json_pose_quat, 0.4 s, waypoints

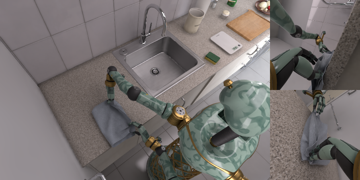R 252 -536 931, 22 -13 -97, 50 87 0, 0, tips 12 35 106, 19 42 106, 3 41 106. L 242 -314 938, 40 -76 -52, 14 61 -78, 30, tips 13 -19 104, 18 -61 105, 3 -61 105. Camera 453 -81 1867, -35 -39 -85, -80 60 5
{"right": {"position": [0.252, -0.536, 0.931], "rotation": [0.123, 0.257, 0.958, -0.033], "gripper": 0.000, "thumb": [0.012, 0.035, 0.106], "index": [0.019, 0.042, 0.106], "middle": [0.003, 0.041, 0.106]}, "left": {"position": [0.242, -0.314, 0.938], "rotation": [0.215, -0.030, 0.870, -0.442], "gripper": 0.030, "thumb": [0.013, -0.019, 0.104], "index": [0.018, -0.061, 0.105], "middle": [0.003, -0.061, 0.105]}}

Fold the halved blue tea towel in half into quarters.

{"right": {"position": [0.252, -0.537, 0.931], "thumb": [0.014, 0.052, 0.100], "index": [0.017, 0.032, 0.102], "middle": [0.004, 0.036, 0.103]}, "left": {"position": [0.242, -0.316, 0.940], "thumb": [0.013, -0.018, 0.104], "middle": [0.003, -0.060, 0.105]}}
